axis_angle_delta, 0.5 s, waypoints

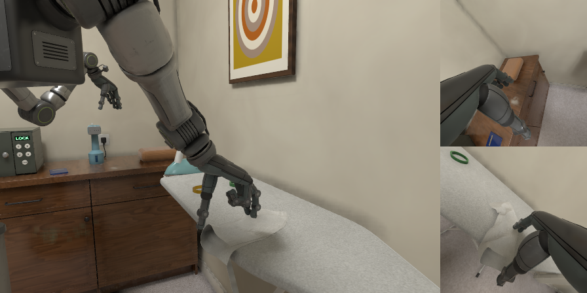R 132 -575 943, 0 -1 -100, 77 -63 1, 114, tips 17 -13 147, 28 124 149, 7 125 149, -12 48 79, -25 47 71. L 728 266 1196, 0 0 -100, -100 0 0, 114, tips 18 13 147, 25 -124 148, 5 -124 149, -15 -125 145, -33 -123 122. Camera -483 -795 1205, 92 35 -15, 35 -93 -1

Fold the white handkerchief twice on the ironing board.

right position: -2.1 0.9 0.0; rotation: 0.64 0.76 0.13 0.4; thumb: -0.1 0.0 0.0; index: 0.0 0.1 0.0; middle: 0.0 0.0 0.0; ring: 0.0 0.0 0.0; little: 0.0 0.0 -0.1
left position: 0.2 -0.1 -0.1; rotation: -0.13 -0.97 -0.21 0.1
